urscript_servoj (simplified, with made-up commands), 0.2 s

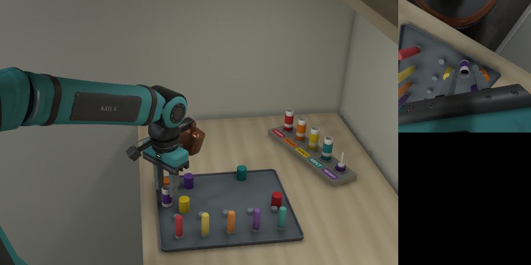R joints -55 -17 131 0 66 0, 283 322 57, 0 0 -100, -82 57 0, 37. Camera 486 -692 823, -10 86 -51, 99 12 0
servoj([-0.9673, -0.2950, 2.2829, -0.0010, 1.1566, 0.0044])
rq_move(168)

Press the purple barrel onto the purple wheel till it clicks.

servoj([-0.9660, -0.2957, 2.2835, -0.0004, 1.1578, 0.0029])
rq_move(217)
